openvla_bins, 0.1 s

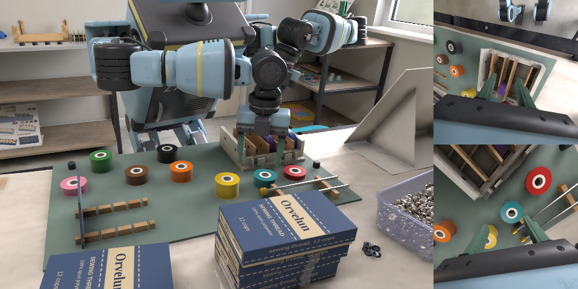R 98 34 805, -3 90 44, 98 10 -14, 74. L 130 -108 980, -36 89 29, 86 20 46, 41. Base. Camera 454, 2 -90 -44

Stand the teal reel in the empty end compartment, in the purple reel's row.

131 128 129 128 128 128 171 128 126 130 126 126 132 94 128 128 128
